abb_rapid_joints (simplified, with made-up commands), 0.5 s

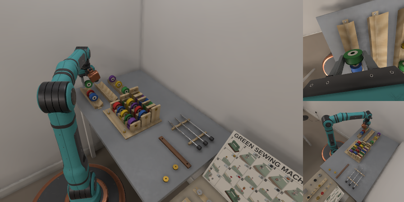R joints -83 -1 101 0 80 150, 132 583 109, 0 0 -100, 92 39 0, 55. Camera 246 -585 811, 24 76 -61, 96 -26 6
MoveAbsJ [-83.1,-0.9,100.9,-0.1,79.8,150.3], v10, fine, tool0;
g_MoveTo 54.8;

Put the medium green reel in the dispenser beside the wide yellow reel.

MoveAbsJ [-71.5,-6.4,102.7,-0.2,83.6,138.9], v300, fine, tool0;
g_MoveTo 45.0;
